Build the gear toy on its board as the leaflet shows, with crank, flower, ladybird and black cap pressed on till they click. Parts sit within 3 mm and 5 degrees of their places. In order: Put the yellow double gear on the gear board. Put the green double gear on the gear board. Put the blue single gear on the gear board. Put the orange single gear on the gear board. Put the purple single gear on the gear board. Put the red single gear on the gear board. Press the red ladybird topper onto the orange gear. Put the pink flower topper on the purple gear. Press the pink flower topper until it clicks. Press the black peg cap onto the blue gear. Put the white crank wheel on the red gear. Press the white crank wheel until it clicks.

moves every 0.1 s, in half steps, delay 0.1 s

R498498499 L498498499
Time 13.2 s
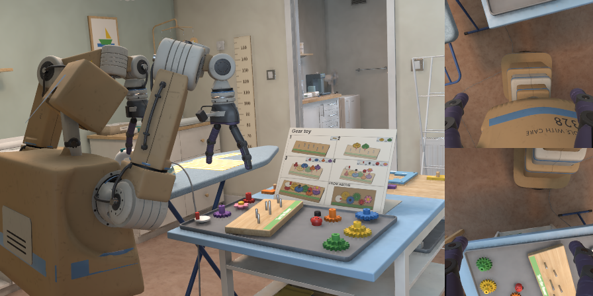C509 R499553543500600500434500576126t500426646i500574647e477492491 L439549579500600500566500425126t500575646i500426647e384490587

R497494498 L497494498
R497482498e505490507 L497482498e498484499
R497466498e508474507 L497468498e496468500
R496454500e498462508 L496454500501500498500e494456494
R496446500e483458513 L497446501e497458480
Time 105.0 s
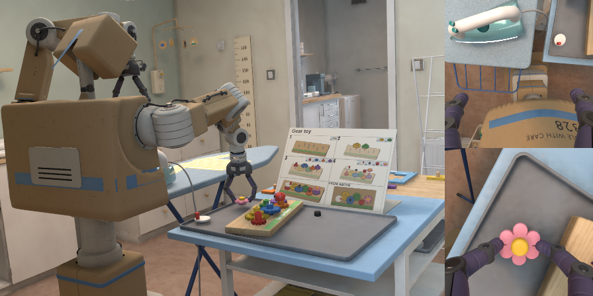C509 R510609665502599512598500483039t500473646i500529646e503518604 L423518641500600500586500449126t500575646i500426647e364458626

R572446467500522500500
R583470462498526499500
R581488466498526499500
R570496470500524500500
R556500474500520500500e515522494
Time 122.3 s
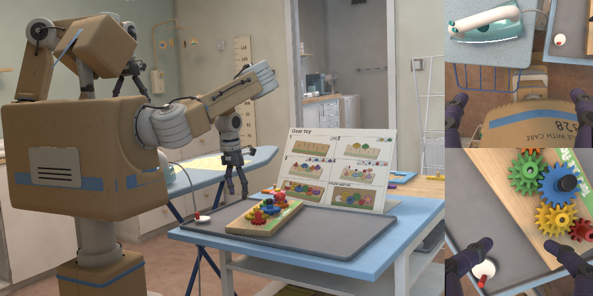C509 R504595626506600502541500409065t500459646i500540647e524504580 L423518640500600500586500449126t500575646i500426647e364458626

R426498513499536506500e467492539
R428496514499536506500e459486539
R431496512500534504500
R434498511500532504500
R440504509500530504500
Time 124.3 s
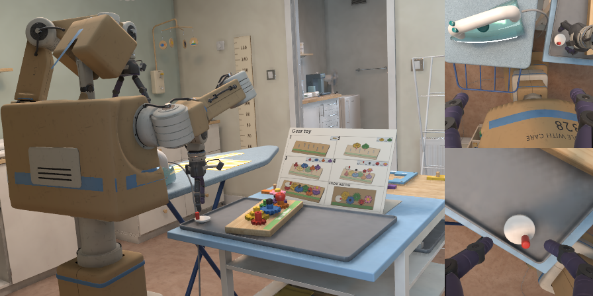C509 R474604632500600500490500400065t500459646i500540647e509510598 L423518640500600500586500449126t500575646i500426647e364458626

hold
R499520497
R499544497
R501550498
R501540498t500506500i500494500
R499526497500500500500t500502500i500498500
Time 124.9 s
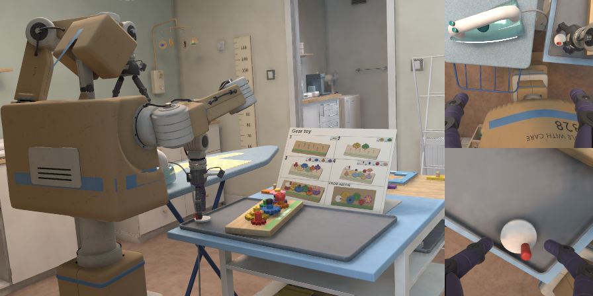C509 R475610631500600500490500400065t500459646i500541647e509516600 L423518640500600500586500449126t500575646i500426647e364458626

R498510496t500507499i500490498
Rt500505500i500495500
Rt500505500i500495500
Rt500501500
Rt500507499i500488498
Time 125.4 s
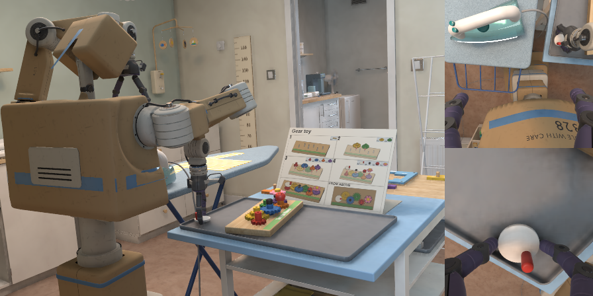C509 R475615631500600500490500400051t500466646i500534647e509518601 L423518640500600500586500449126t500575646i500426647e364458626

R501494498t500513497i500480495
R505470496500498500500t500516496i500477493
R510442490500494500500i500478494
R530430476500486500500t500517496i500476493e525444464
R551434462500476500500
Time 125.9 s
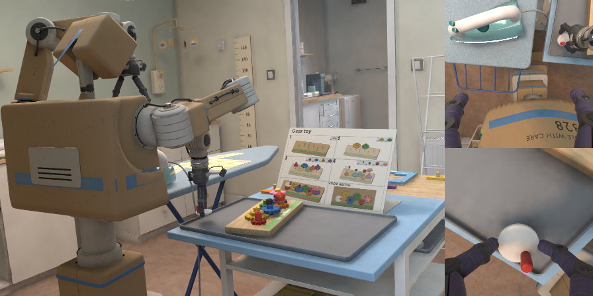C509 R477607630500600500494500400048t500467646i500531646e511514598 L423518640500600500586500449126t500575646i500426647e364458626

R567448451500468500500
R575468444498466499500
R579482441498464499500
R576490442498464499500
R574496446498466499500
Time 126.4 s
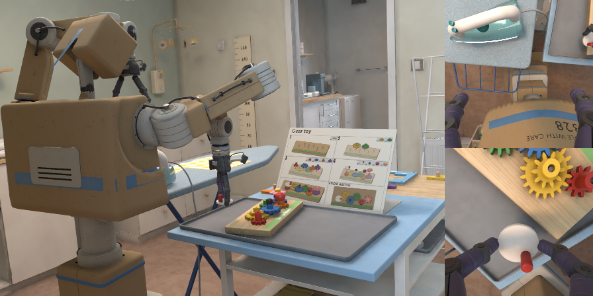C509 R494598618500600501521501402048t500467646i500531646e525505580 L423518640500600500586500449126t500575646i500426647e364458626

R571496448498468499500
R564498451498470499500e526502434
R557498456499474497500e518502444
R545500466499478497500e514506455
R535502474498482499500e510504466
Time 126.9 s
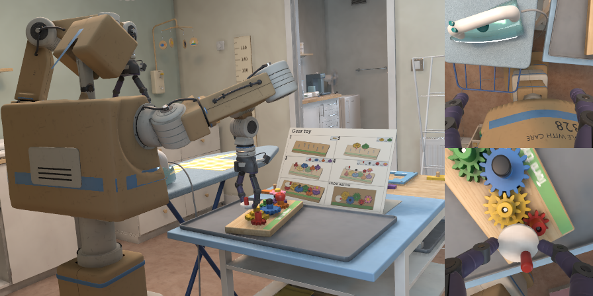C509 R515598603500600500550500413048t500467646i500531646e533506560 L423518640500600500586500449126t500575646i500426647e364458626

R523502483500488500500e505504480
R513502489501494498500e505506487
R504502493
hold
hold
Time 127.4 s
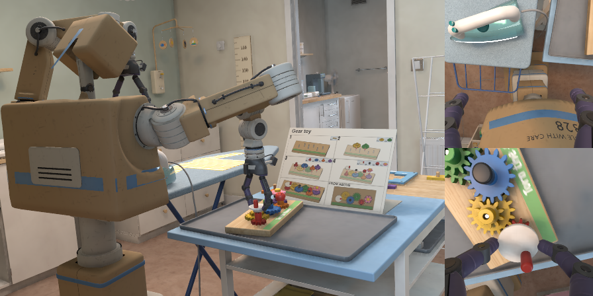C509 R520599600500600500556500417048t500467646i500531646e535507554 L423518640500600500586500449126t500575646i500426647e364458626

R498496499
hold
R498498496
R496500495
R496502495
R497502498
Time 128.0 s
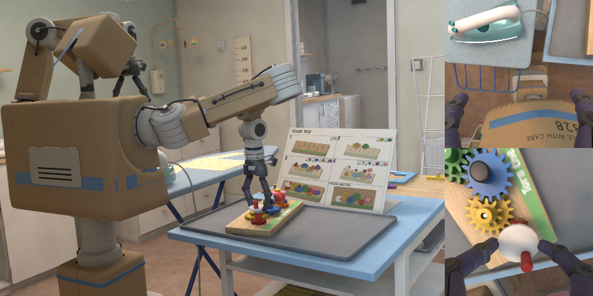C509 R520600599500600500556500417048t500467646i500531646e535507553 L423518640500600500586500449126t500575646i500426647e364458626

hold
R497500501
R497502501
R498504499
R498496499
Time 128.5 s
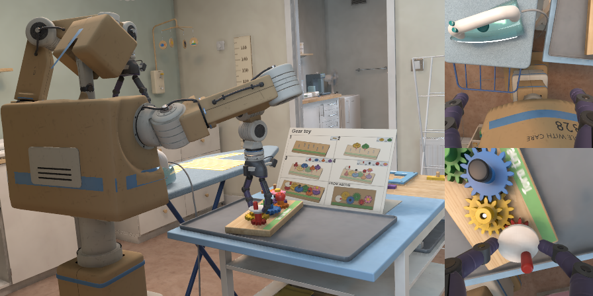C509 R519600599500600500556500417048t500467646i500531646e536508554 L423518640500600500586500449126t500575646i500426647e364458626

hold
hold
hold
hold
hold
R498496499
